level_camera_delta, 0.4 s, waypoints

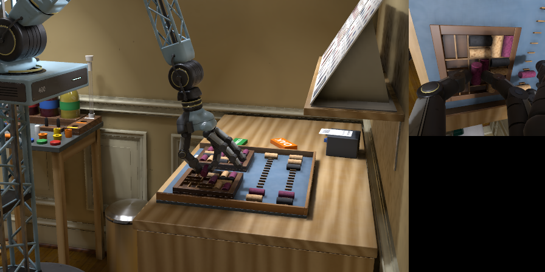R 8 543 1580, 21 98 -3, 94 -21 -26, 15, tips 0 -21 176, 30 110 168, 0 18 178, -30 110 167. Camera 616, 0 27 96, 100 -1 0

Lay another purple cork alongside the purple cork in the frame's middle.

R500505499500500500485t500503499i500501500m500495498r500500500
